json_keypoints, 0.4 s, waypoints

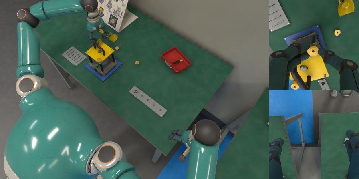R 322 -427 203, 1 1 -100, 0 100 1, 126, tips 0 -75 146, 12 74 147, -12 74 147. L 515 256 152, 0 0 -100, 91 -42 0, 16, tips 0 17 145, 12 -16 146, -12 -17 146. Base. Camera 97 -376 968, 33 31 -89, 65 -76 -2
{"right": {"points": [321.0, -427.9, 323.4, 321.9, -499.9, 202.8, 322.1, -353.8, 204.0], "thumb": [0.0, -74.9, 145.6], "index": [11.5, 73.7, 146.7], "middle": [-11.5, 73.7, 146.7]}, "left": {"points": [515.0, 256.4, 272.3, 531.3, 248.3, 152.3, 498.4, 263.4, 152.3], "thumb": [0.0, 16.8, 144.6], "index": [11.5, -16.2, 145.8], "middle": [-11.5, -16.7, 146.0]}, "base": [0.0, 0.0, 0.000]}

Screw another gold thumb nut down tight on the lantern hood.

{"right": {"index": [11.5, 73.6, 146.8]}, "left": {"points": [513.8, 254.8, 272.7, 516.9, 245.6, 152.7, 510.3, 264.5, 152.7], "thumb": [0.0, -3.3, 135.7], "index": [11.5, -1.4, 140.3], "middle": [-11.5, -0.4, 139.8]}}
